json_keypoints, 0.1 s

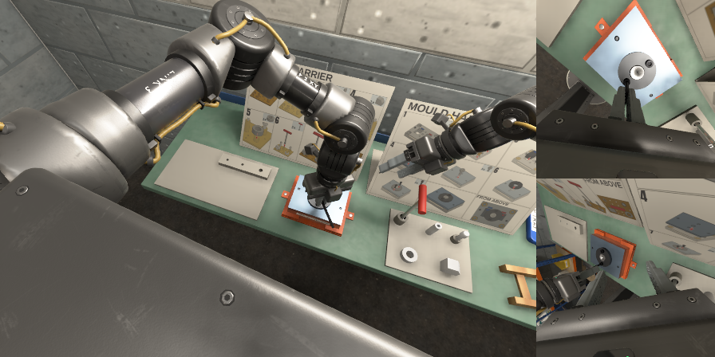R 585 -112 169, -15 52 -84, 47 -71 -52, 70. L 463 31 99, 0 0 -100, 64 -77 0, 5. Base. Head 25 58. Camera 112 28 731, 48 22 -85, 42 -91 0
{"right": {"points": [603.2, -174.4, 270.4, 564.3, -80.3, 192.6, 606.7, -144.3, 145.9]}, "left": {"points": [463.2, 31.7, 218.9, 471.5, 21.6, 99.0, 455.3, 41.2, 98.9]}, "base": [0.0, 0.0, 0.000], "head": [0.432, 1.017]}

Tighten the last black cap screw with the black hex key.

{"right": {"points": [603.6, -174.1, 270.3, 564.6, -80.0, 192.5, 607.0, -144.0, 145.8]}, "left": {"points": [463.5, 31.7, 214.8, 470.0, 23.6, 94.8, 457.3, 39.1, 94.7]}, "base": [0.1, 0.0, 0.000], "head": [0.430, 1.017]}
